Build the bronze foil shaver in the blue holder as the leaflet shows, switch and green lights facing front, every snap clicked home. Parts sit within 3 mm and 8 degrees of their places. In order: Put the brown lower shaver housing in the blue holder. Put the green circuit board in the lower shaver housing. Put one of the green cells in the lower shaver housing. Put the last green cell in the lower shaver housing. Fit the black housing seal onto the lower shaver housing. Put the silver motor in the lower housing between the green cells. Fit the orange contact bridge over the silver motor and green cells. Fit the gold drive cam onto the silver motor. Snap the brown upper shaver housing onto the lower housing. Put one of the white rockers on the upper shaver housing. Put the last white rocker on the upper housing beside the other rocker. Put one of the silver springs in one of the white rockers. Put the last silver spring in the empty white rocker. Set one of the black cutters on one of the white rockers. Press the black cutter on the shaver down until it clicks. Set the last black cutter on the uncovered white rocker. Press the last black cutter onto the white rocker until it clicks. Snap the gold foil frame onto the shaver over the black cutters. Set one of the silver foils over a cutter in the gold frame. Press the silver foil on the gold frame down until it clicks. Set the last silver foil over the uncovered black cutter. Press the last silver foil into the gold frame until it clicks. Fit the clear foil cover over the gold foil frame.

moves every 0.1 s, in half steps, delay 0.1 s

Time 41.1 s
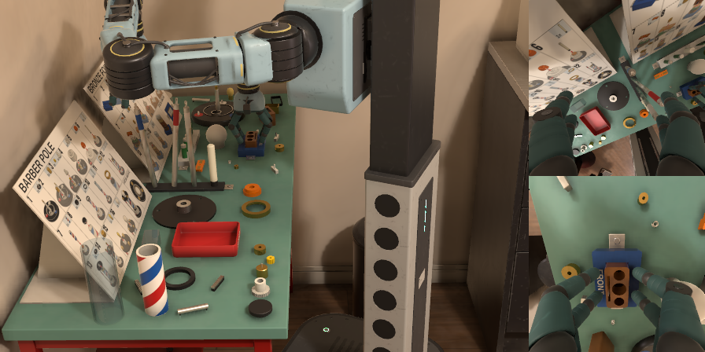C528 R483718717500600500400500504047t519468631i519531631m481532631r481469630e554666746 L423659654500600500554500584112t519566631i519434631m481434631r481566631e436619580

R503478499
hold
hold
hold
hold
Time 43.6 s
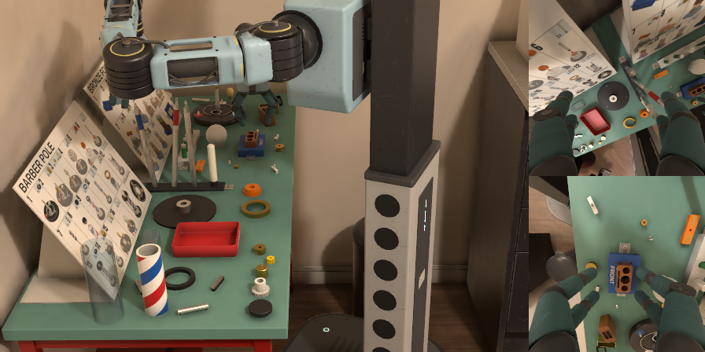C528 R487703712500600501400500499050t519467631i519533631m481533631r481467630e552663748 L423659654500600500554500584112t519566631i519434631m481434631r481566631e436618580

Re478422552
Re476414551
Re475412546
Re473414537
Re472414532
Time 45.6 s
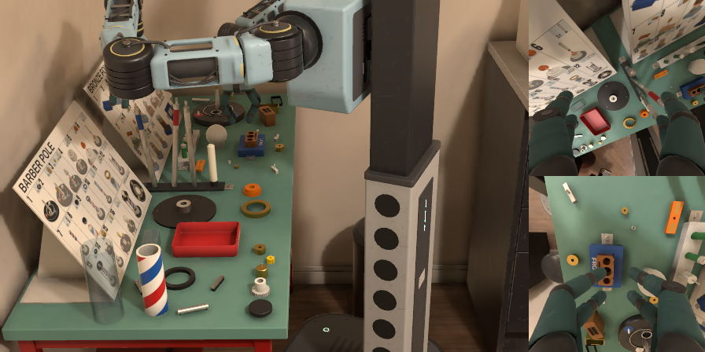C528 R472704720501600500400501501023t519480631i519520631m481520631r481479630e532625760 L423659654500600500554500584112t519566631i519434631m481434631r481566631e436619580

R370502568501504503500t500503499i500496499m500495499r500504499
R371504569501506503500t500513496i500481493m500481492r500519493
R383514562t500495503i500506503m500506503r500494503
R398524553501504503500i500508504m500509504r500493504
R426532540e442522453
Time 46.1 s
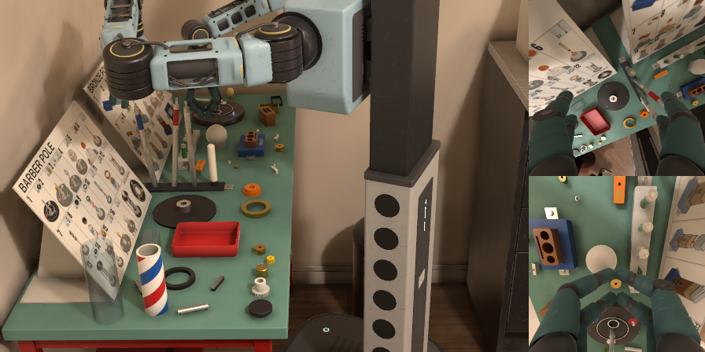C528 R449706731501600499400501504005t519488629i519509628m481509628r481490628e521628754 L423659654500600500554500584112t519566631i519434631m481434631r481566631e436619580

R452532526
R476524515
Ri500501500m500501500
hold
hold
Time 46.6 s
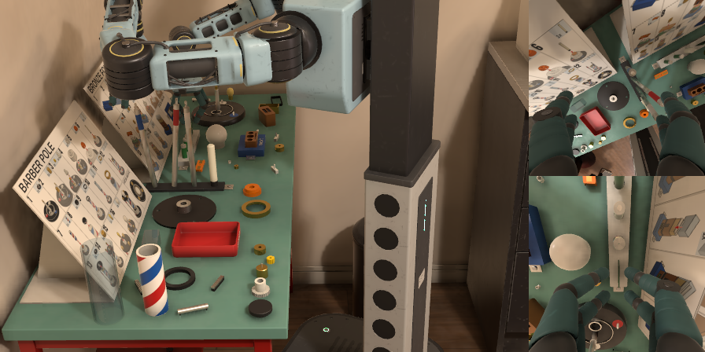C528 R441711736501600500400501505019t519482631i519518631m481518631r481483631e513631747 L423659654500600500555500584112t519566631i519434631m481434631r481566631e436619580

hold
R497514501500502500500
R494530501
R496540499
R500538500502502501500
R500526500
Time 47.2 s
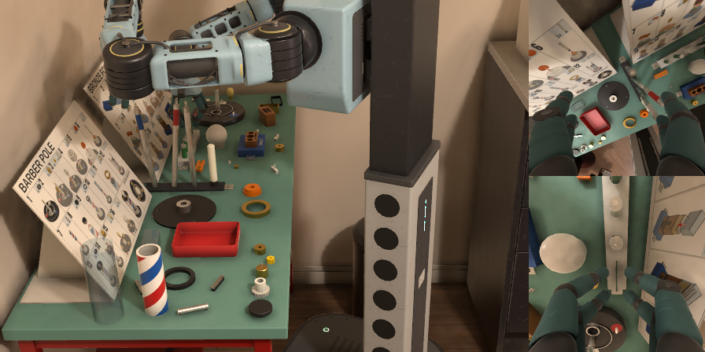C528 R440715736501600499400501505019t519482631i519518631m481518631r481482631e511634745 L423659654500600500554500584112t519566631i519434631m481434631r481566631e436619580

hold
R503504499
hold
hold
hold
Rt500505500i500495500m500495500r500506500
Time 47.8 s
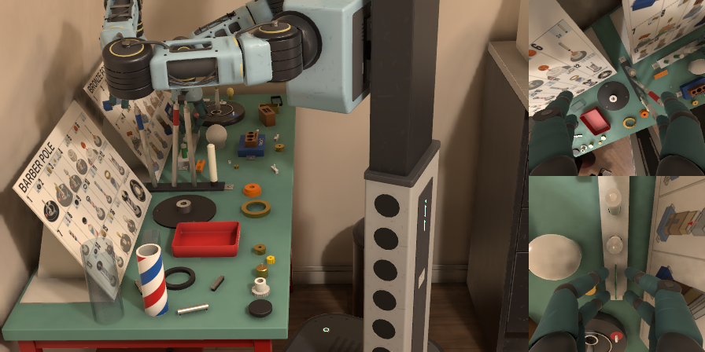C528 R440718736500600500400500506019t519482631i519518631m481518631r481482631e511635744 L423659654500600500554500584112t519566631i519434631m481434631r481566631e436619580

hold
Rt500505500i500495500m500495500
Rt500505500i500495500m500495500r500506500
Rt500505500i500495500m500495500r500506500
Rt500505500i500495500m500495500r500506500
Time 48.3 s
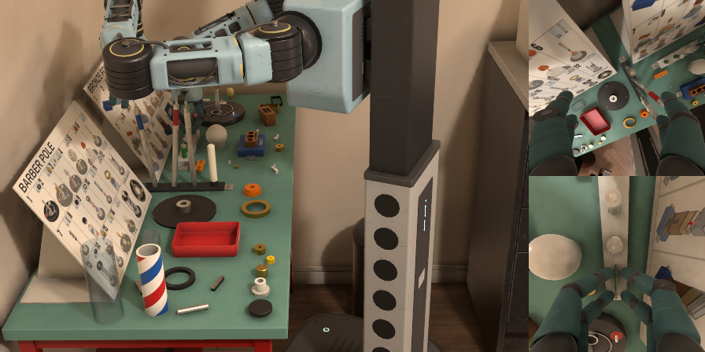C528 R440718736500600500400500506004t519490631i519511631m481511631r481491631e511635744 L423659654500600500554500584112t519566631i519434631m481434631r481566631e436619580

Rt500505500i500495500m500495500r500505500
Rt500505500i500495500m500495500r500501500
Rt500506497i500491496m500491496r500510495
Rt500517489i500474483m500474483r500528482
Rt500527481i500461468m500461468r500540467
Rt500529479i500460464m500460464r500541463
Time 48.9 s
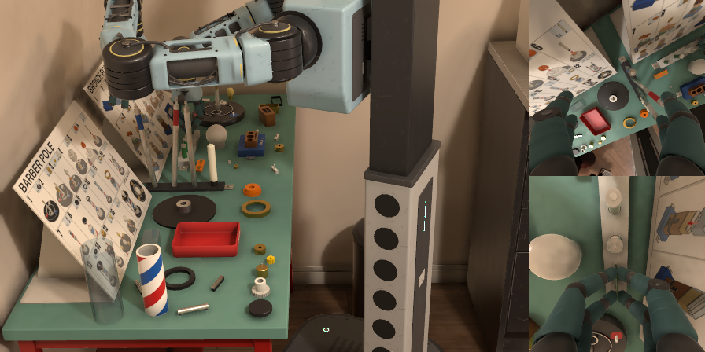C528 R440718736500600500400500506000t519494630i519506631m481506631r481495631e511635744 L423659654500600500554500584112t519566631i519434631m481434631r481566631e436619580

Rt500528480
hold
R503496499
R502484501
R502470501
R503462499
R503462499
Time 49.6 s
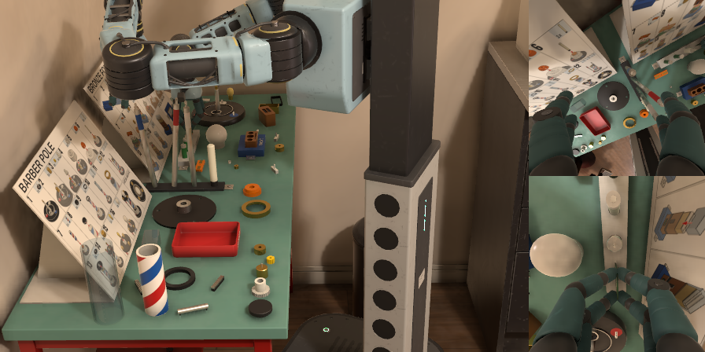C528 R440715736500600500400500506000t519495630i519506630m481506630r481495630e512633745 L423659654500600500554500584112t519566631i519434631m481434631r481566631e436619580

R503474499
R501484498
hold
hold
hold
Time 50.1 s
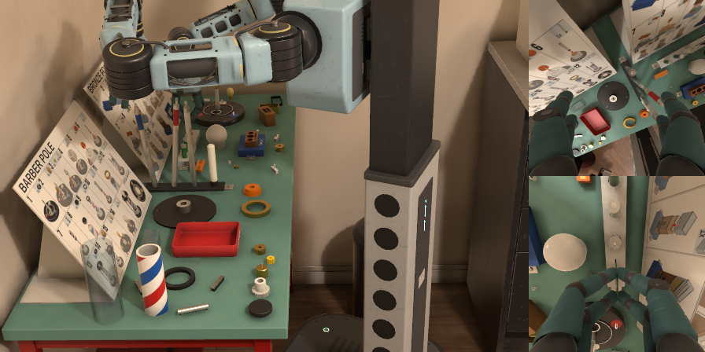C528 R440711736500600500400500506000t519495630i519506630m481506630r481495630e512632746 L423659654500600500554500584112t519566631i519434631m481434631r481566631e436619580

R515484495
R529466488
R551444481499498502500e540460541
R571430472e558454550
R593440463499498502500
R609460457
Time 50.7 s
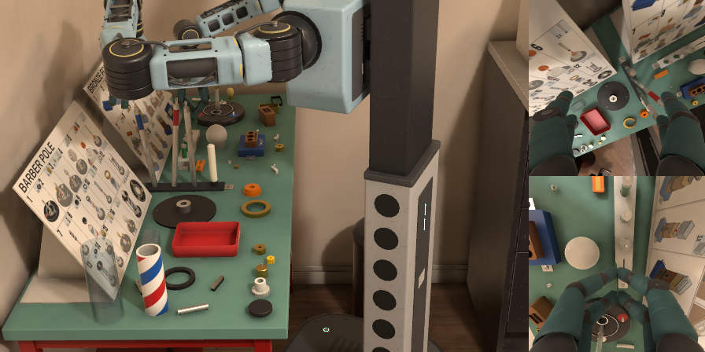C528 R447703733499600500400499505000t519495630i519506630m481506630r481495630e521625754 L423659654500600500554500584112t519566631i519434631m481434631r481566631e436619580

R622484453499500502500
R625500451499498502500
R624512450
R621520450e570504524
R611524455497500501500e558502517
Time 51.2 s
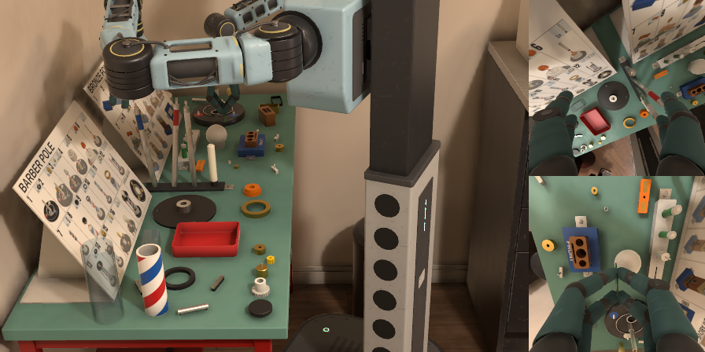C528 R470701724496600501400496504000t519495630i519506630m481506630r481495630e537624762 L423659654500600500554500584112t519566631i519434631m481434631r481566631e436619580

R596526460t500527481e549502513
R570526469e533506507
R545526479500498500500e519514503
R524520489e507512500
Re500504500
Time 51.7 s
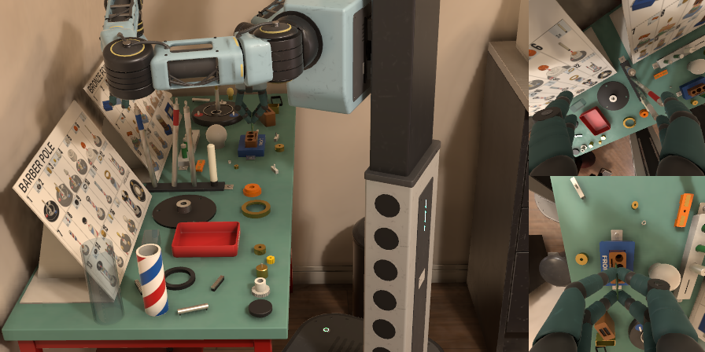C528 R485706718496600500400496504000t519495630i519506630m481506630r481495630e544626763 L423659654500600500554500584112t519566631i519434631m481434631r481566631e436619580

hold
hold
hold
hold
hold
hold
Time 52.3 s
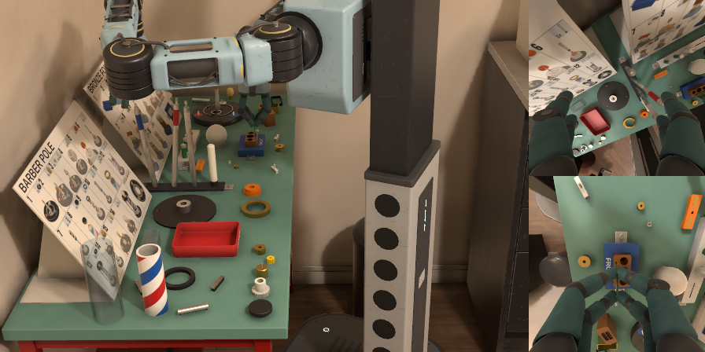C528 R486707718496600500400496504000t519495630i519506630m481506630r481495630e544626763 L423659654500600500554500584112t519566631i519434631m481434631r481566631e436619580

hold
R502504501
R502510501
R502510501500502500500
R502508501
hold
R500506500
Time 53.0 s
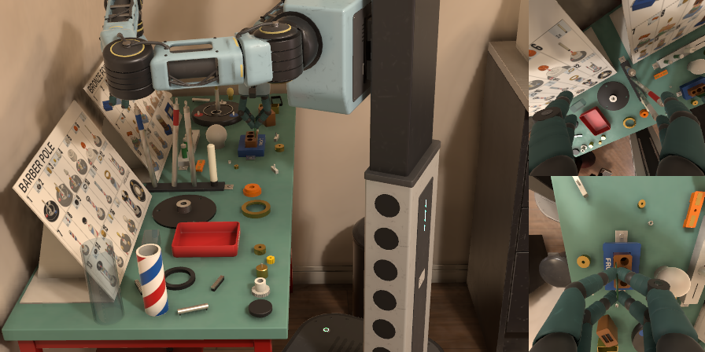C528 R486709718496600500400496504000t519495630i519506630m481506630r481495630e544626763 L423659654500600500554500584112t519566631i519434631m481434631r481566631e436619580

R501506498
R501506498
R501504498
hold
hold
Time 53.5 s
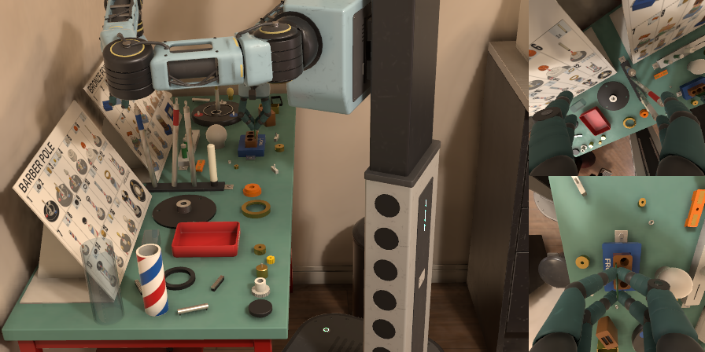C528 R486710718496600500400496504000t519495630i519506630m481506630r481495630e544627763 L423659654500600500554500584112t519566631i519434631m481434631r481566631e436619580

hold
R503512499
R503524499
R503530499t500526482i500460464m500460464r500540464
R501528498
R501520498
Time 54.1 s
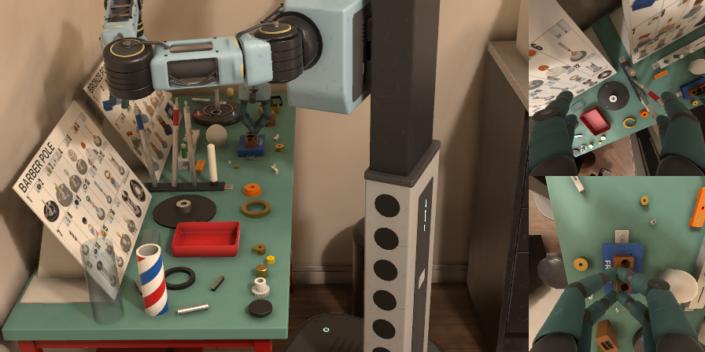C528 R486713718496600500400496504000t519495630i519506630m481506630r481495630e543628763 L423659654500600500554500584112t519566631i519434631m481434631r481566631e436619580

hold
hold
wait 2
Rt500514492i500476485m500476485r500524485
Rt500500501i500501500m500499500r500499500
Rt500498500i500502500m500502500r500498500
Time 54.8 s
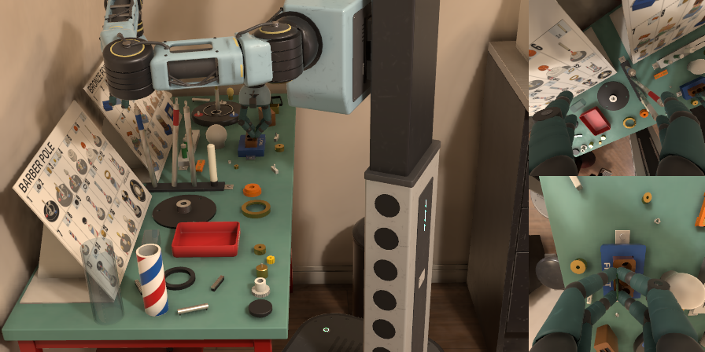C528 R486715718496600500400496504000t519494630i519506631m481507631r481494631e542629763 L423659654500600500554500584112t519566631i519434631m481434631r481566631e436619580

Rt500496500i500504500m500504500r500496500
Rt500490500i500509500m500510500r500490500
Rt500489500i500511500m500511500r500488500
Rt500493500i500508500m500507500r500492500
Rt500497500i500503500
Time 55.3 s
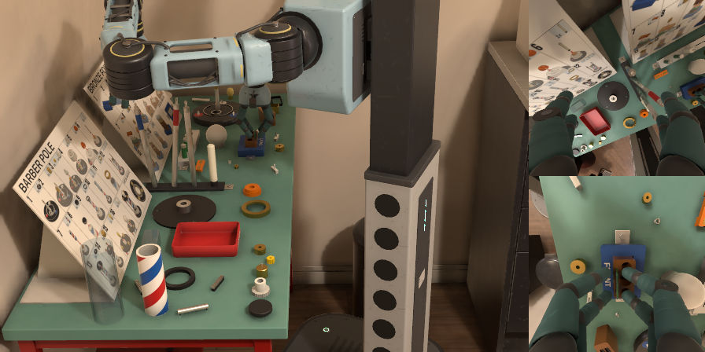C528 R486715718496600500400496504017t519483631i519516631m481517631r481484631e542629763 L423659654500600500554500584112t519566631i519434631m481434631r481566631e436619580

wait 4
R503492499
R503480499
R503470499
R501466498
R501472498
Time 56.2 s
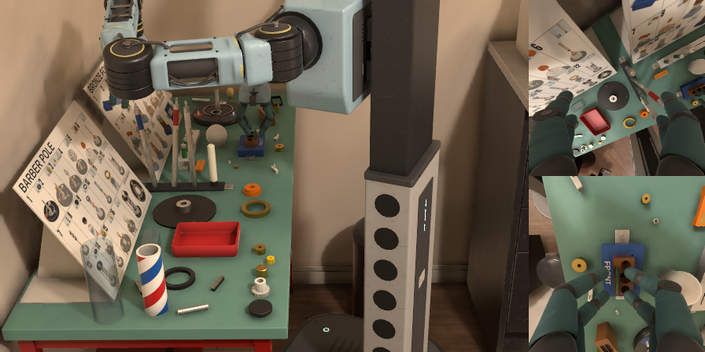C528 R486712718496600500400496504019t519482631i519518631m481518631r481482631e544628763 L423659654500600500554500584112t519566631i519434631m481434631r481566631e436619580

hold
hold
hold
hold
R488496492500480500500t500496500i500504500m500504500r500496500
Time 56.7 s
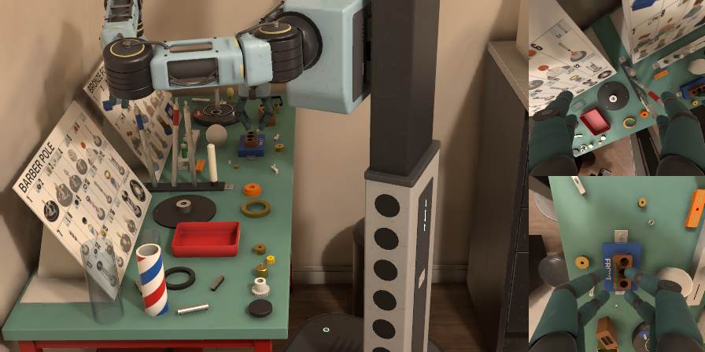C528 R486710718496600500400496504019t519482631i519518631m481518631r481482631e544627763 L423659654500600500554500584112t519566631i519434631m481434631r481566631e436619580

R473492487500456500500
R451490480500424500500i500504500
R434490473501402498500e429490480
R423490469501386498500e418490472
R418488465503378499500e412486466
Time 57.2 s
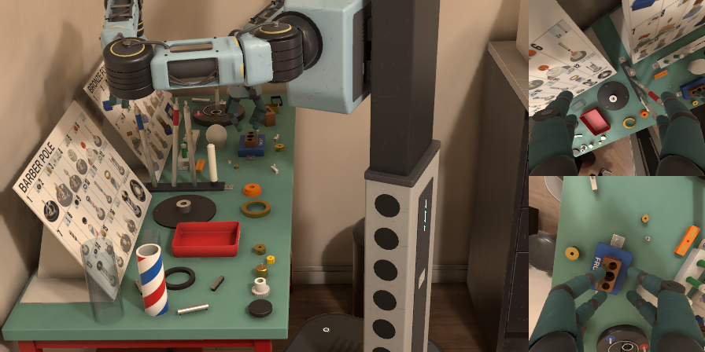C528 R477708715497600498410497457028t519478631i519522631m481522631r481478631e534626760 L423659654500600500554500584112t519566631i519434631m481434631r481566631e436619580

R416490464502374501500
R418492465502374501500
R417494467502374501500
R417498467502374501500
R416502464502372501500e426504442
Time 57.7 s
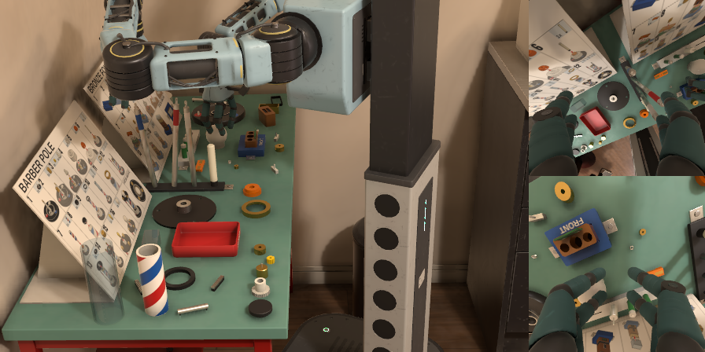C528 R460707708500600498473498404028t519478631i519522631m481522631r481478631e518626752 L423659654500600500554500584112t519566631i519434631m481434631r481566631e436619580

R418504465502372501500e427508436
R418504465503372502500e431506433
R419504466502376504500e438512433
R425504468502384504500e446516433
R432502472502398504500e455516437
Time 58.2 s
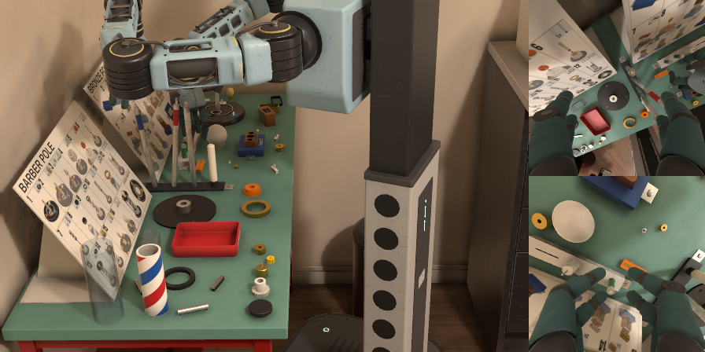C528 R443708701501600499555499417028t519478631i519522631m481522631r481478631e505627739 L423659654500600500554500584112t519566631i519434631m481434631r481566631e436619580

R448502478501418503500e465512448
R464502486501440503500
R481502492501464503500
R492500497
hold
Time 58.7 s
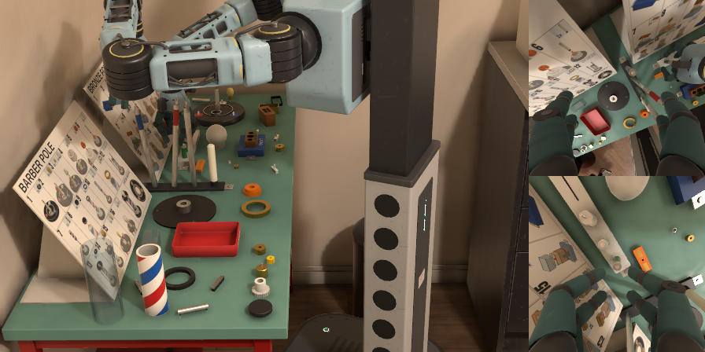C528 R435709698501600499583499445028t519478631i519522631m481522631r481478631e500629732 L423659654500600500554500584112t519566631i519434631m481434631r481566631e436619580

hold
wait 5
R503498502
hold
hold
hold
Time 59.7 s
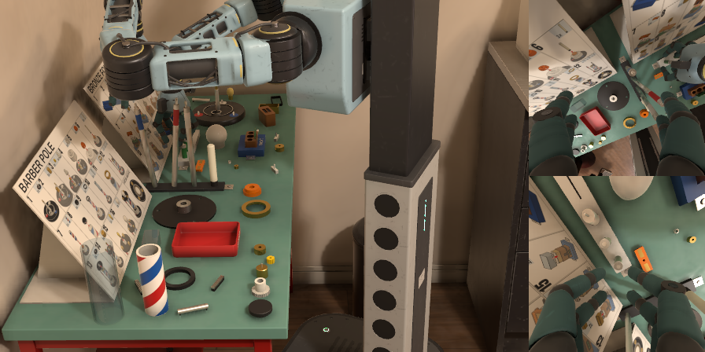C528 R435709698500600500584500446028t519478631i519522631m481522631r481478631e500629732 L423659654500600500554500584112t519566631i519434631m481434631r481566631e436619580

R507514500
R509530501
R509540501
R504538501
R503526499
hold
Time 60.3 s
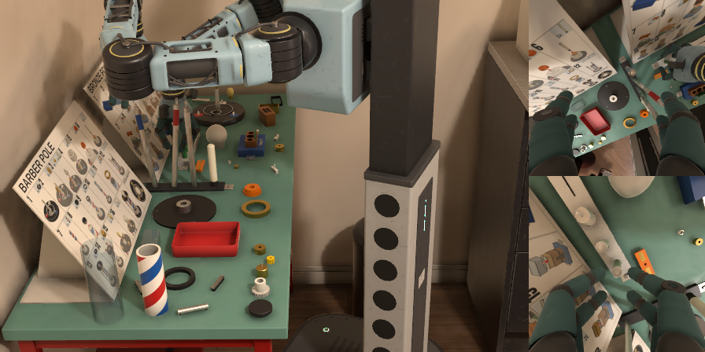C528 R436714698500600500584500446028t519478631i519522631m481522631r481478631e500632732 L423659654500600500554500584112t519566631i519434631m481434631r481566631e436619580

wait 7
R503498499
hold
hold
hold
Rt500510500i500490500m500495500r500510500
hold
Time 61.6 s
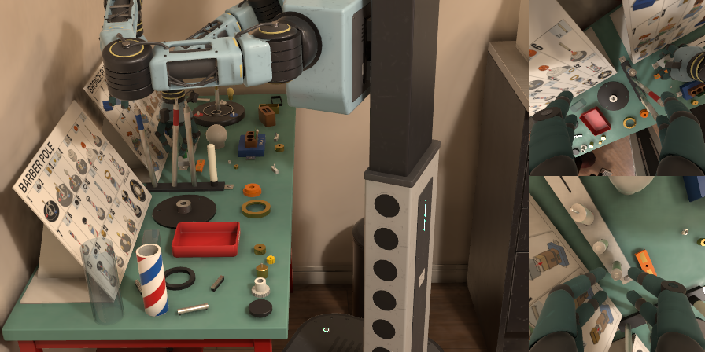C528 R436716698500600500584500446024t519480631i519521631m481521631r481479631e500633731 L423659654500600500554500584112t519566631i519434631m481434631r481566631e436619580

Rt500504500i500495500m500495500r500505500
Rt500503500i500496500m500495500r500504500
Rt500499500i500499500m500495500
Rt500504498i500492497m500493497r500508497
Rt500515493i500475487m500477488r500524487
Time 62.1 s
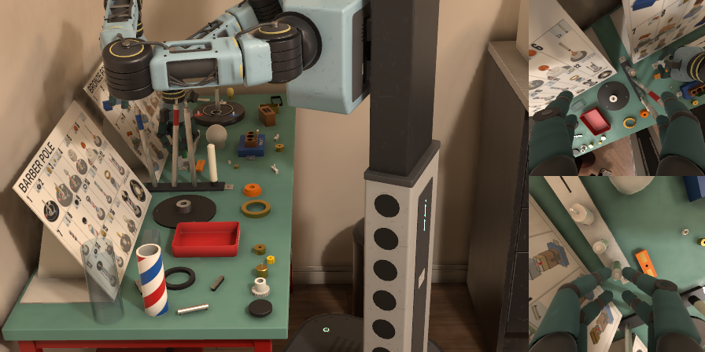C528 R436716698500600500584500446011t519486631i519514631m481513631r481488631e500633731 L423659654500600500554500584112t519566631i519434631m481434631r481566631e436619580

Rt500525486i500463475m500466477r500535475
Rr500529478
Rm500473482r500527481
R503490499t500520490i500468480m500476485r500524484
R503478499t500515494i500476487m500484491r500516491
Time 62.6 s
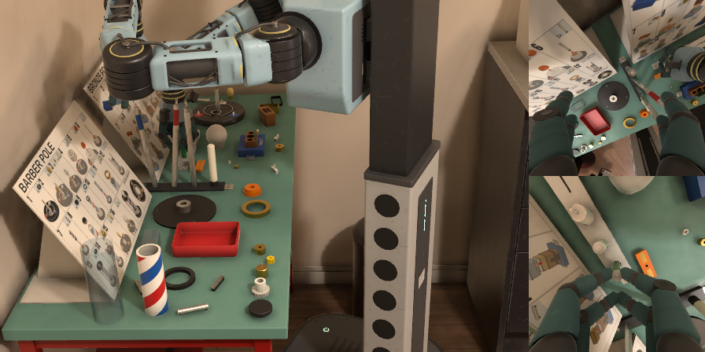C528 R436716698500600500584500446006t519488629i519511630m481506627r481496627e500633731 L423659654500600500554500584112t519566631i519434631m481434631r481566631e436619580

R502466501t500509497i500484493m500492497r500508496
R502462501
R502466501i500484493
R503478499i500485493m500492496r500508496
Rt500509497m500493497r500507497
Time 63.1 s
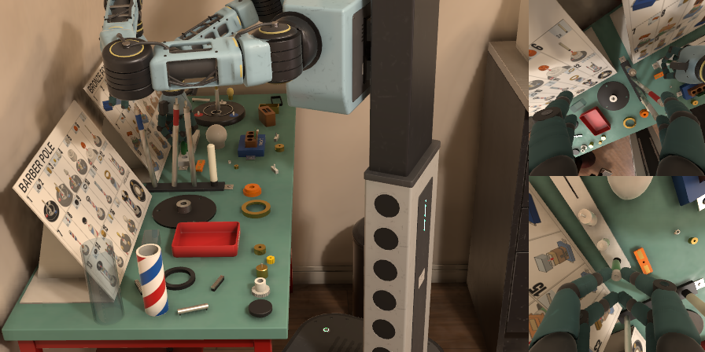C528 R436710698500600500584500446008t519487630i519512630m481507628r481496628e500630733 L423659654500600500554500584112t519566631i519434631m481434631r481566631e436619580

Ri500486494
Rt500508497m500494497
Ri500487494r500506497
R506498502500502500500i500488495m500495498r500505498
R520492510500512500500t500507497
R536486521500524500500i500489495m500496498e520484532
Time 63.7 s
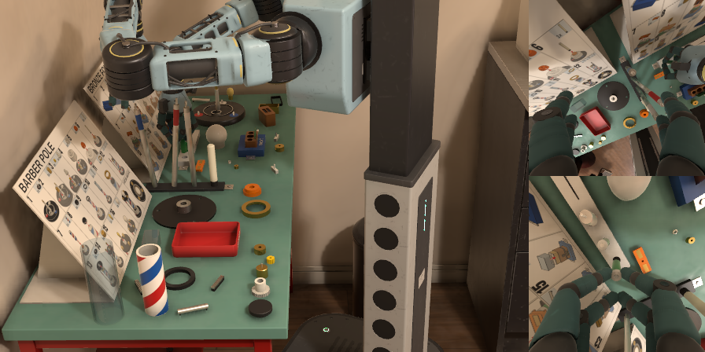C528 R437709698500600500583500444008t519487630i519512631m481507628r481495628e501629734 L423659654500600500554500584112t519566631i519434631m481434631r481566631e436619580

R564476537500542500500r500505498e542472561
R585470549500558500500t500508497i500487494m500495497r500506497e558464576
R600464558501570498500t500510496i500484492m500491495r500509495
R609462564501576498500t500512495i500480490m500488494r500512493
R610464565499578497500t500514494i500478488m500485492r500515491
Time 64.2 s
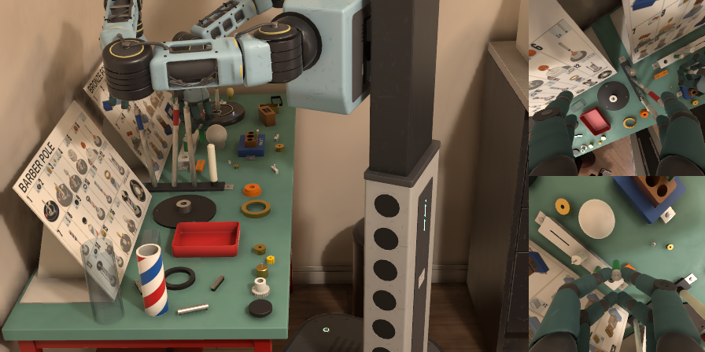C528 R450704706499600500561501421008t519488630i519512630m481507628r481495628e509624744 L423659654500600500554500584112t519566631i519434631m481434631r481566631e436619580

R613470564499578497500t500517492i500475486m500482490r500518489
R613476564499578497500t500518491i500472484m500479488r500520487
R612484563499576497500m500480488
R595502552499566497500
R574520541499552497500t500517492
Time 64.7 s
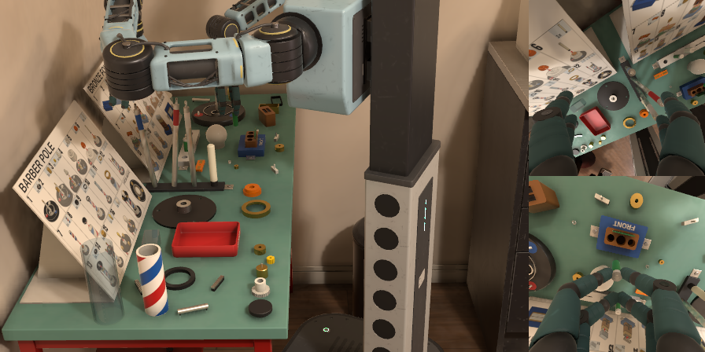C528 R473699720499600500509500400007t519488629i519511630m481506628r481496627e534620761 L423659654500600500554500584112t519566631i519434631m481434631r481566631e436619580

R546532525499532497500e536508511
R523534513t500515493i500475486m500483491r500517490e514508504
R509524504t500509496i500484492m500492496r500509495e500504500
Rt500506498i500487495m500496498r500505498
Rm500495498
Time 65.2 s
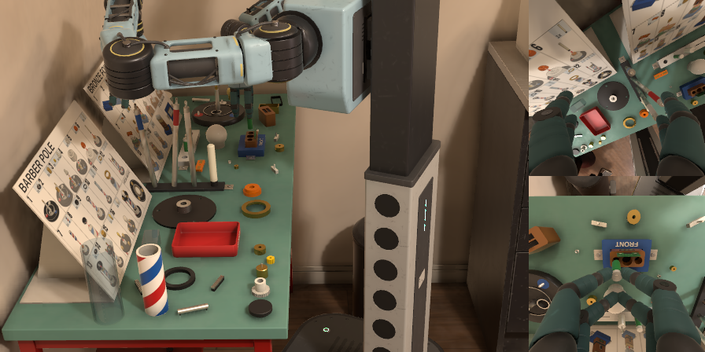C528 R478705724500600500495500400008t519488630i519512630m481507628r481496628e538622762 L423659654500600500554500584112t519566631i519434631m481434631r481566631e436619580

R503500499t500508497i500486494m500494497r500506497
hold
hold
Rt500508497i500487494r500506497
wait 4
R499500497
hold
hold
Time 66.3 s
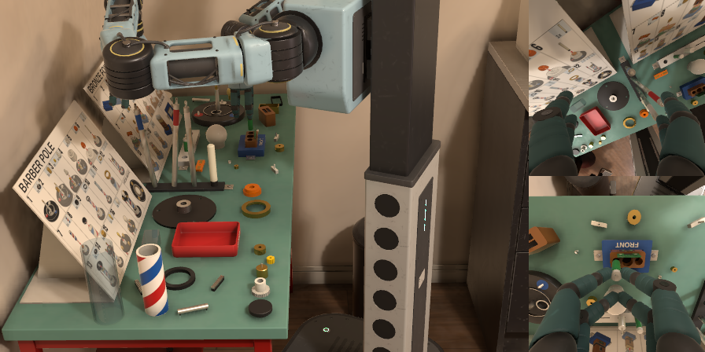C528 R478705723500600500495500400008t519487630i519512630m481507628r481495628e538622762 L423659654500600500554500584112t519566631i519434631m481434631r481566631e436619580

R501498498
hold
Ri500488495m500495498r500505498
hold
R503502499
R503508499
R504514501
R503514499502500501500
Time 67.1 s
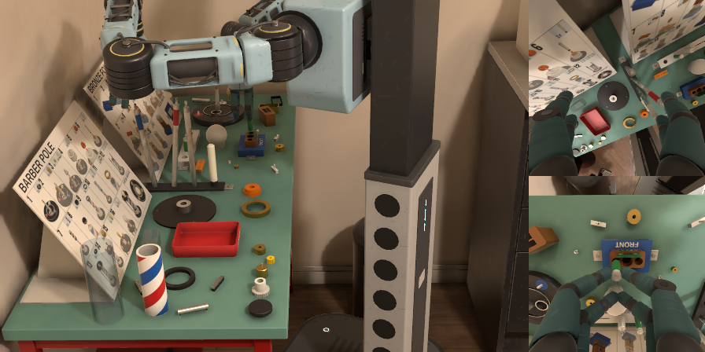C528 R478706723500600500495500400008t519487630i519512630m481508628r481495628e538622762 L423659654500600500554500584112t519566631i519434631m481434631r481566631e436619580

R503510499
R501508498
R501506498
hold
hold
